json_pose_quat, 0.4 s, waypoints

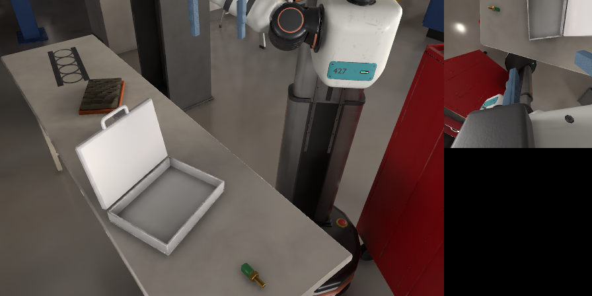R 239 -286 1209, 18 5 -98, -28 -96 -10, 96. Camera 974 -243 1505, -76 -8 -64, -11 99 0
{"arm": {"position": [0.239, -0.286, 1.209], "rotation": [0.039, -0.985, 0.144, -0.086], "gripper": 0.096}}

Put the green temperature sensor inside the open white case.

{"arm": {"position": [0.335, -0.334, 1.171], "rotation": [0.115, -0.914, 0.360, -0.144]}}
